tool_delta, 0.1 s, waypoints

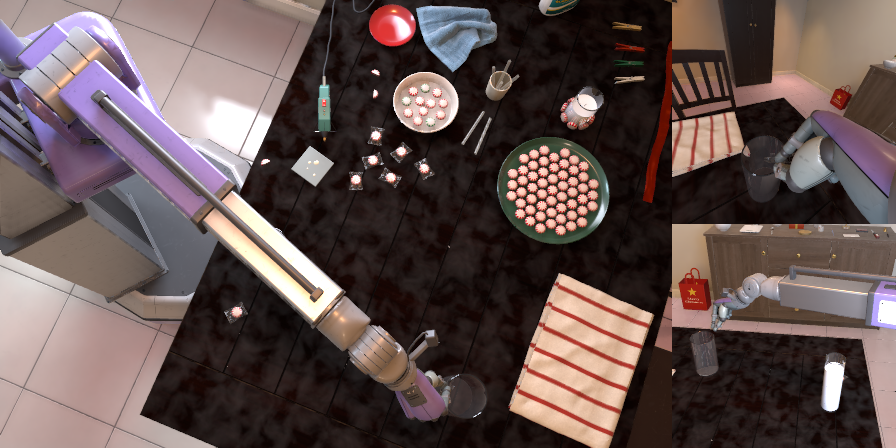R 207 1304 6, 47 86 18, 34 0 -94, 0, tips 12 38 122, 18 48 119, 7 33 70, -8 29 64, -17 31 57. Camera 1501, 0 97 25, 100 0 0

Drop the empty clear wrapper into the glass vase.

R521521534498501502500t505519492i503484492m500500500r499500500l501500502
